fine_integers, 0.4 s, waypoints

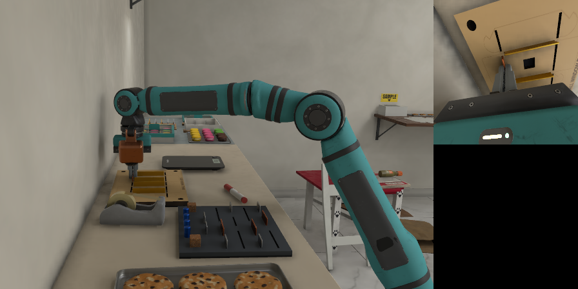R 656 -599 31, -1 0 -100, -95 30 0, 2. Base. Camera 999 682 404, -43 -88 -20, -90 43 3
65628,-59944,3051,18487,-25326,-26,174,0,0,0

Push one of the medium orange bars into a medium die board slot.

65608,-59879,3313,18492,-25330,-33,1375,-4,17,-1
